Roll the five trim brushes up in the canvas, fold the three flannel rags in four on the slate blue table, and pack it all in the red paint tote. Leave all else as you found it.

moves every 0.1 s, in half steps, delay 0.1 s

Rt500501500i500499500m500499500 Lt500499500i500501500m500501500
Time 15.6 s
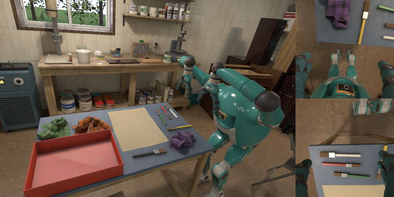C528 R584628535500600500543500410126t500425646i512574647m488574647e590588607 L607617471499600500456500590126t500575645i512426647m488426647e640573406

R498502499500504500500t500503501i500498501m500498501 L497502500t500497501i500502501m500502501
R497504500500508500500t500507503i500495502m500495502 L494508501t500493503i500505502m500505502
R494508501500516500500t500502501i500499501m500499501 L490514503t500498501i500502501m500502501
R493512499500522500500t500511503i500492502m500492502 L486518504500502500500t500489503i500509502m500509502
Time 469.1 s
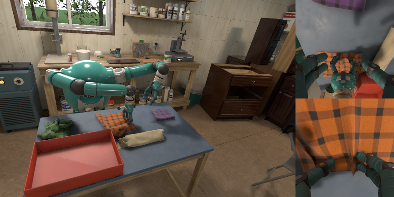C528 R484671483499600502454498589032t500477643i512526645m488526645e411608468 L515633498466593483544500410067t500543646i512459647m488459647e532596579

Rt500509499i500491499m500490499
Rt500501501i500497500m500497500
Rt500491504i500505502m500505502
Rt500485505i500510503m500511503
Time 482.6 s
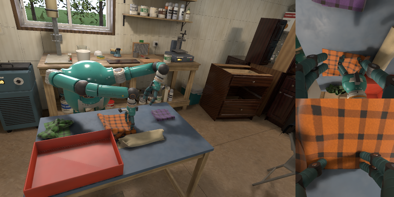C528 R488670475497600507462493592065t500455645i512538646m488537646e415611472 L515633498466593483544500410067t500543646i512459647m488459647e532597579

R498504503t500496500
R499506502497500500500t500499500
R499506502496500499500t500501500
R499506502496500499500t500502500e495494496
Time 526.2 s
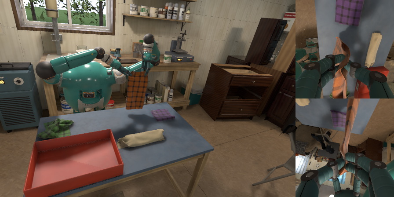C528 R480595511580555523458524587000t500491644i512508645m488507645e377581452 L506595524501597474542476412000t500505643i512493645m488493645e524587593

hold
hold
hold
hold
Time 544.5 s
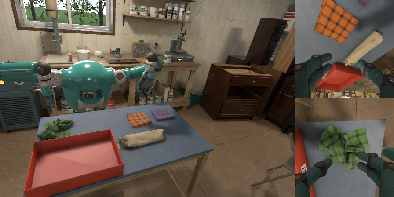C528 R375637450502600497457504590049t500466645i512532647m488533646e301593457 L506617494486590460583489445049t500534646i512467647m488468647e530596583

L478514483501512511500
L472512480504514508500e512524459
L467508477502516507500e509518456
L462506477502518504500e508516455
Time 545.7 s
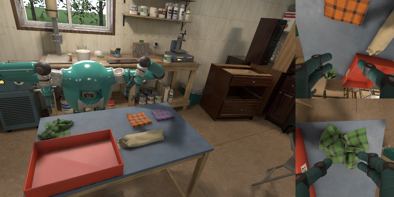C528 R375637450502600497457504590049t500466645i512532647m488533646e301593457 L482620482469592475558498418049t500534646i512467647m488468647e533602553

L468498492503512492500e489480469
L471496495503512492500e488478470
L475496496502510491500e487478472
L478496495502510491500e487476477
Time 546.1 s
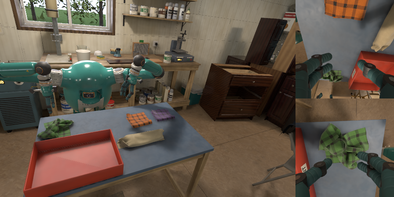C528 R375637450502600497457504590049t500466645i512532647m488533646e301593457 L477620481472594480551497414049t500534646i512467647m488468647e531598548

L480498497502508491500e488478480
L481496498502506494500e489484481
L486498499502506494500e491488485
L488496499501506496500e493488489
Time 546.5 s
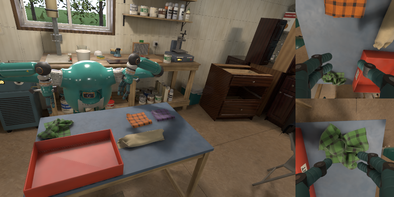C528 R375637450502600497457504590049t500466645i512532647m488533646e301593457 L473619480476596483546496411049t500534646i512467647m488468647e529594543

L491498498501504496500e495492491
L494500501e495490496
L497500500
hold
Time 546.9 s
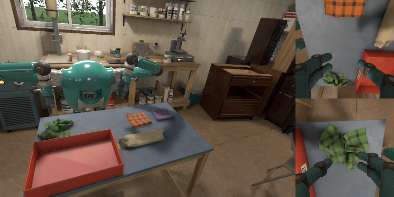C528 R375637450502600497457504590049t500466645i512532647m488533646e301593457 L471619480479596484544495410049t500534646i512467647m488468647e528592541

hold
R498502496500502500500 L485504493501500498500
R495504491500506500500m500499500 L468510485t500499500i500501500m500502500
R494506485502512501500 L452516477501500496500m500501500
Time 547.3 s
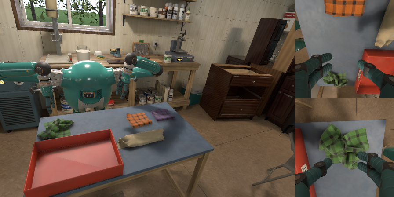C528 R374638449502600497459504591049t500466645i512532647m488533646e301593458 L468620479479597485544495410049t500534646i512467647m488468647e526591538

R494508482502516501500t500501500i500499500 L440520473501500496500
R492508481502518501500 L432522469502502497500t500495499i500504499m500504499
R491508483500516500500 L432522469504500495500t500497500m500503500
R491508483500516500500t500504499i500497499m500497499 L432522469502500494500t500494499i500505499m500506499
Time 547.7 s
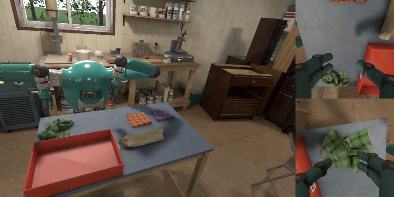C528 R373639446500600498469502595048t500467646i512532647m488532647e300594457 L456624473482597487543496410044t500531645i512470647m488470647e522591528

R492508481500516500500t500501500i500499500m500499500 L432520469501500496500t500498500i500502500m500502500
R494508482502518501500t500504500i500497500m500497500 L434522468502500497500t500496499i500503500m500504499
R494508482502518501500t500500501i500500501m500500501 L434522468502500497500t500499501i500501501m500501500
R494508482500516500500m500499500 L432522469502500497500t500498500i500502500m500503500
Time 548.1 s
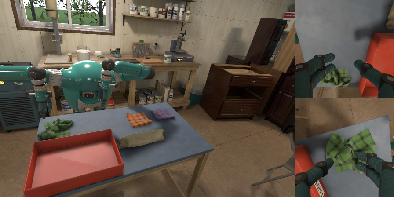C528 R371641442500600499482501598042t500470645i512530646m488530646e300594458 L442628466486598489543496410036t500527645i512473646m488474646e511590514

R492508484501516498500t500499500i500499500 L434522471501500496500i500502500m500501500e444492455
R493508487503516500500i500499500m500499500 L434522471501500496500t500496499i500503499m500503499
R496508486502516501500 L434522471502500497500t500498500i500503500m500501500
R497512485500516500500 L434524471504500495500t500496499i500503499m500504499
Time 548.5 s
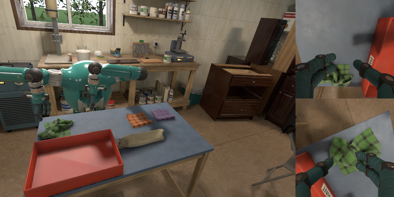C528 R370643438500600500494500600043t500469646i512530647m488529646e299595458 L428633459489599491543496410032t500525645i512475646m488476646e499590503

R495514483500516500500 L435526469503500492500t500500501i500501501m500500501
R495516483500516500500 L435530472505500494500t500496499i500503499m500503499
R495520483500518500500 L438534472505500497500t500501501i500499501m500499501
R498520486500518500500 L443540473505500497500i500500501
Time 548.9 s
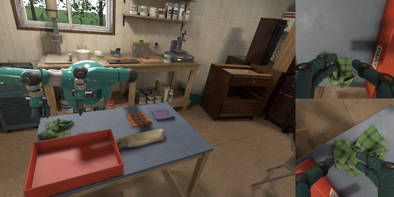C528 R369646435500600500506500600043t500469646i512529647m488529647e299596457 L414639453494600495543498410027t500522645i512478646m488478646e483591494

R500520487500516500500 L447546473504500495500i500499501
R500520487500516500500 L449550475507500495500
R500518487498516499500 L450550476507500495500
R500514490498514499500 L459542481507500495500
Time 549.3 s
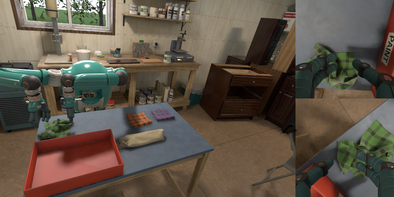C528 R369650432500600500519500598043t500469646i512529647m488529647e299598457 L403649447497600499543501410030t500524646i512477647m488477647e468596488

R499512494499510502500 L472528488
R500506497 L487514494501500498500
L497506498
hold
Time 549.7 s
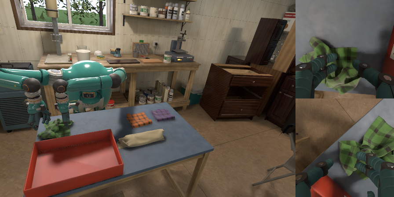C528 R369652431499600500525500597043t500469646i512529647m488529647e300598456 L398654444500600502543502410030t500524646i512477647m488477647e458600486

R500500500
Rt500501500i500499500m500499500
R500506500501502498500 L498504499
R501514498 L498510496
R500522497501504498500t500501500 L498518496
R500528497500504500500i500499500 L498524496
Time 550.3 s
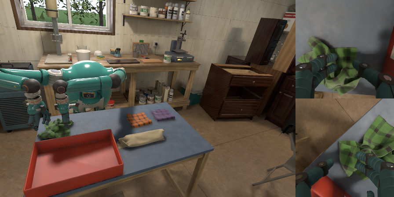C528 R369654430500600500526500597041t500470646i512529647m488528647e299599456 L398656443499600502543502410030t500524646i512477647m488477647e457601486

R500532497502504501500t500504499i500496499m500497499 L498526496
R500532497503506500500t500501500i500499500m500499500e500498500 L499526494
R500532497t500503499i500497499m500497499 L498526496
R500530497500504500500t500499500i500501500m500500501 L498526499
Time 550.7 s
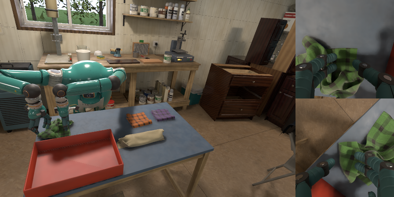C528 R369660430500600502529498596037t500472645i512527646m488527646e300600456 L397660442499600502543502410030t500524646i512477647m488477647e457604486

R500530500500502500500 L499526502
R500530500t500499501 L499526502
R500524500 L499520502
R500518500 L499514502
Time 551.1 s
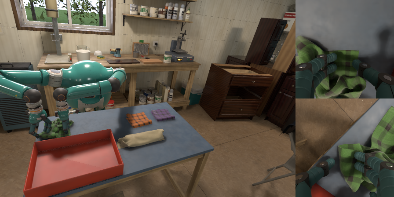C528 R369667430500600502531498595038t500472645i512527646m488527647e300601455 L397666442499600502543502410030t500524646i512477647m488477647e457607485

R500510500
hold
L500500500
Rm500500499
hold
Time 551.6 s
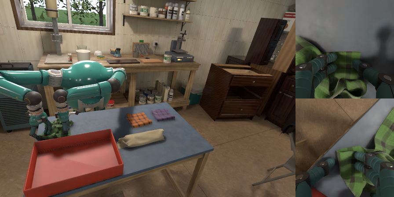C528 R369669430500600502531498595038t500472646i512527646m488527646e300602455 L397668443499600502543502410030t500524646i512477647m488477647e457608485

hold
L500502500
R500502500 L500504500
hold
Rm500500501
hold
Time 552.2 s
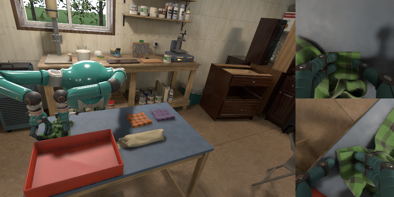C528 R369669430500600502531498595038t500472646i512527646m488527646e300602455 L397668443499600502543502410030t500524646i512477647m488477647e457608485

Lt500501500
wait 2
R500502500 L500502500
R500504500
L500504500
hold
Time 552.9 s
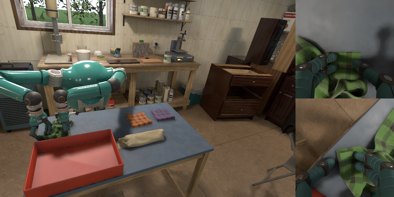C528 R369670430500600502530498595038t500472646i512527646m488527647e300602455 L397669443500600501543501410030t500524645i512477647m488477647e457608485

hold
hold
L500506500
hold
Ri500500501m500500499 Lt500502501
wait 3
R498502496504500498500t500502499i500498499 L501506498504500501500t500498500i500503499m500503499
R498504493507500498500t500507498i500495499m500497500 L502506497t500492498i500507498m500507498
R498504493t500502500i500498500m500500501 L502506497503500502500t500484495i500513496m500513496
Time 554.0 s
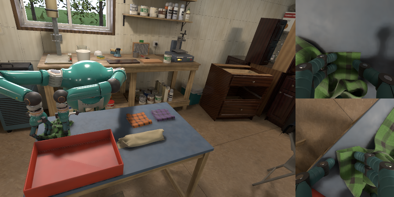C528 R369670430501600503530497595037t500472646i512526647m488527646e300602455 L397669443499600502543502410029t500523645i512477647m488477647e457608485

R498502496503500500500t500507499i500494499m500495500 L502506497503500502500t500478491i500517494m500517494
R498502496t500501501i500498501m500498501 L501504496t500482492i500515495m500515495
R499502494t500503500i500496500m500496500 L501500496t500490496i500510497m500510497
R499502494500500500500t500501501m500496501 L501500496t500514507i500491505m500491505
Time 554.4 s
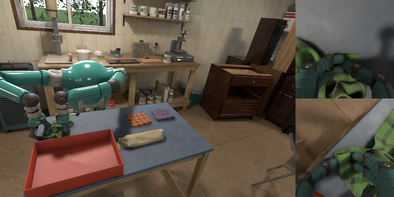C528 R368670429501600506531494595028t500478645i512522646m488525646e300602455 L398669442498600504543504410000t500503638i512494641m488494641e457609485

Rt500503500i500496500m500495500 L502500494t500514508
R498504496m500495500 Lt500511506i500493504m500492504
R498504493500500500500t500507498i500495499m500494498 L502502497t500503503i500498502m500498502
R498504493t500515494i500488496m500488496 L504504495t500497499i500505499m500505499
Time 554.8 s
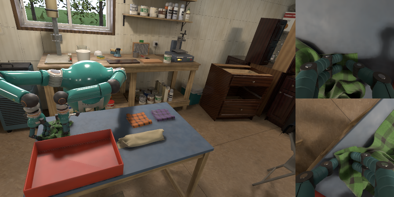C528 R368670428502600506530493595023t500480645i512519647m488522647e300602455 L398669441498600504543504410007t500511643i512487646m488487646e457609485

R499504494t500522490i500482493m500482493 L503506492503500500500t500488495i500512496m500512496
R498502496500500500500 Lt500482490i500517492m500518492
R498500496t500512495i500489496m500489497 L501504498t500484492i500514494
R498500496
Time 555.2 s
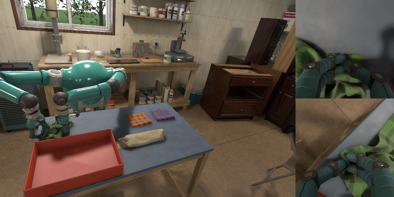C528 R368671427502600507530493595000t500495640i512509643m488508642e300603455 L398669440498600505543505410000t500503640i512496643m488495643e456610485

R498502496501500498500 L501500498t500490495i500510496m500510496
R499502494t500511495i500488496m500491497 Lt500506506i500498504m500498504
Rt500512494m500490496
R500502497i500487495 Lt500503504i500500503m500500503
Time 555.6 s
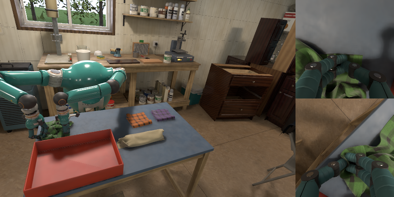C528 R368670426502600507531492595000t500495641i512509644m488508643e300603455 L398669440498600505543505410000t500503642i512497644m488496644e456609485

Lt500499502i500503501m500503501
Rt500513494m500489496 Lt500498501i500504500m500504500
Li500502500m500502500
Rt500513493i500486494 Lt500491496i500509496m500508496
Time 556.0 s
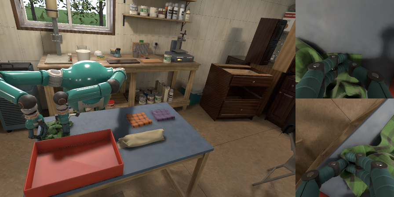C528 R368670426502600507530492595000t500496642i512509645m488508644e300603455 L398668440498600505543505410000t500504645i512497647m488496647e456609485

Rt500514493m500488495 Lt500483490i500515492m500515492
Lt500479487i500519490m500519490
hold
Rt500514492i500485494
Rm500487494 Li500517491m500516491
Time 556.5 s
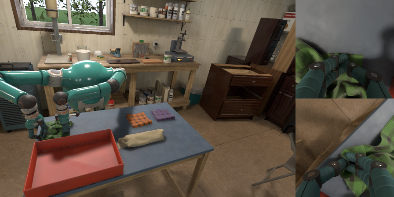C528 R368670426502600507530492595000t500496642i512509645m488508645e300603455 L398669440498600505543505410000t500501644i512499646m488500646e456609485

hold
Rt500515492
hold
L501504498
Ri500484493 L501500498
L501496498
L500490500
L500488500t500484490i500515492m500514492
L500492497t500494496i500505496m500505497
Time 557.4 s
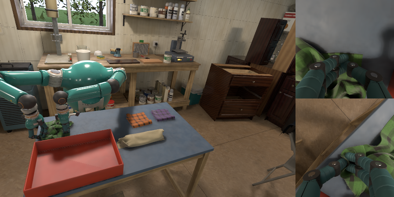C528 R368670426502600508530492595000t500496642i512509645m488508645e300603455 L398667440498600505543505410000t500501644i512499646m488500646e456609485

L500496497t500507501i500494500m500493500
L500498497t500513502i500489501m500488501
Lt500510502i500491501m500491501
L498500496498500499500t500511502i500490501m500490501
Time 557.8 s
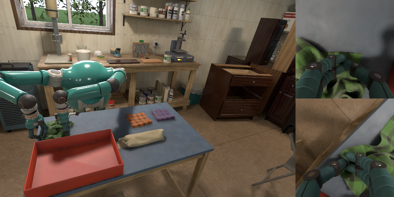C528 R368670426502600508530492595000t500496642i512509645m488508645e300603455 L399666439498600505543505410000t500509645i512492646m488492646e456608485

L498500496t500506500i500493500m500493500
L501500496t500506500i500493500m500493500
L501500496t500506500i500494500m500494500
Lt500505500i500495500m500495500
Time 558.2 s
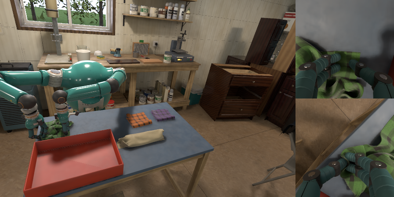C528 R368670426502600508530492595000t500496642i512509645m488508645e300603455 L398666439499600504543504410017t500518646i512483647m488483647e455608485

L500500497t500506500i500494500m500494500
L501500496m500495500
Lt500506500i500494500m500494500
L500500497497500500500
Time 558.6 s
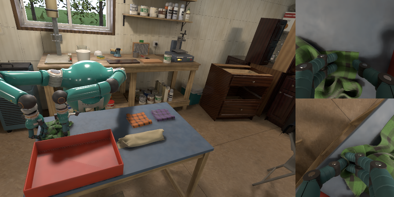C528 R368670426502600508530492595000t500496642i512509645m488508645e300603455 L399666438499600504543504410032t500525646i512476647m488476647e454608485

L498500496t500506500i500494500m500494500
L501500496t500504500m500496500
L501500496t500505500i500495500m500494500
L501500496m500496500
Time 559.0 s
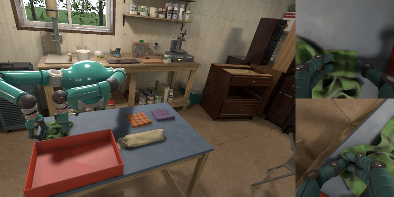C528 R368670426502600508530492595000t500496642i512509645m488508645e300603455 L399666437499600503543503410042t500530646i512471647m488471647e455608485

L500504497t500503500i500497500m500496500
L500508497m500498500
L498510499
L500510500t500501500
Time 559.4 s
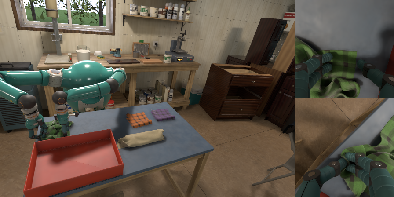C528 R368670426502600508530492595000t500496642i512509645m488508645e300603455 L398667437499600503543503410049t500533646i512468647m488467647e454609485

hold
hold
hold
L500502500
L500504500
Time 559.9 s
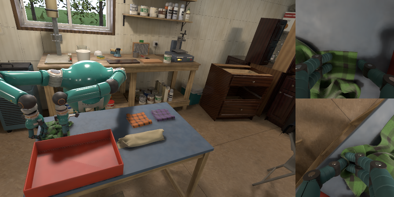C528 R368670426502600508530492595000t500496642i512509645m488508645e300603455 L399668437499600503543503410049t500534646i512468647m488467647e454609485

hold
hold
L498504499
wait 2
L501504498t500499500i500501500m500501500
L501504496503500500500t500495499i500504499m500504499
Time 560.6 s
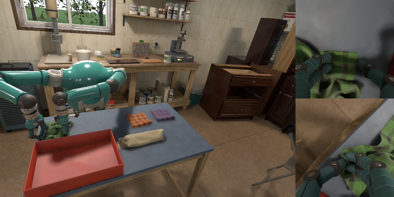C528 R368670426502600507530492595000t500496642i512509645m488508645e300603455 L399668437499600503543503410049t500534645i512468647m488467647e454609485

L501504496t500488497i500510498m500510498
L501504496t500486497i500512498m500511498
L502504497502500501500t500481495i500515497m500515497
L502502497t500487497
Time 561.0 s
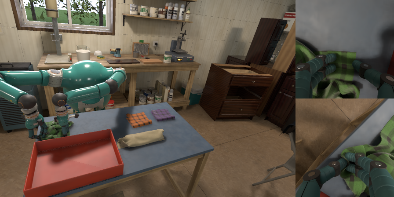C528 R368670426502600508530492595000t500496642i512509645m488508645e300603455 L399669436499600504543504410027t500521643i512478645m488477645e453610485

L502500494t500509503i500494502m500495502
Lt500512505i500492503m500493503
L501500496
L504502495t500504502i500499501
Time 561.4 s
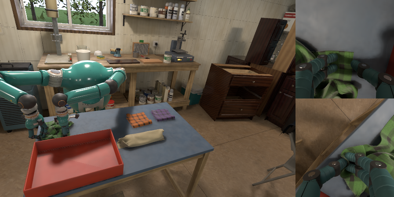C528 R368670426502600507530492595000t500496642i512509645m488508645e300603455 L399669435498600504543504410027t500521644i512478646m488477646e453610485

L504504495502500501500t500499500i500503499m500502499
L502504494t500494498i500507498m500506498
L502504494t500488496i500512497m500511497
Lt500488496i500511497m500511497
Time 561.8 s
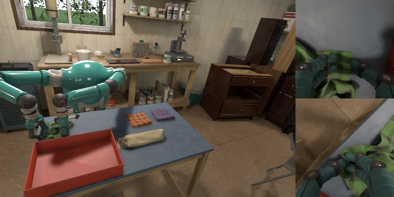C528 R368670426502600508530492595000t500496642i512509645m488508645e300603455 L400669434498600504543505410020t500518643i512481645m488480645e453610485

L502502497t500485495i500513496m500513497
L501500496
L502500494502500501500t500494499i500506499
L501500496t500499502i500502501m500502501
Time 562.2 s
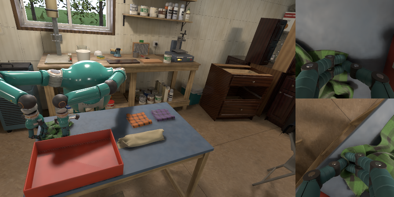C528 R368670426502600508530492595000t500496642i512509645m488508645e300603455 L400669433498600505543506410000t500503639i512494642m488493642e452611485

L501502496t500513507i500491505m500492505
L501500496t500511506i500492504m500492504
L502500497501500498500t500509504i500494503m500495503
L502504497t500505502i500498501
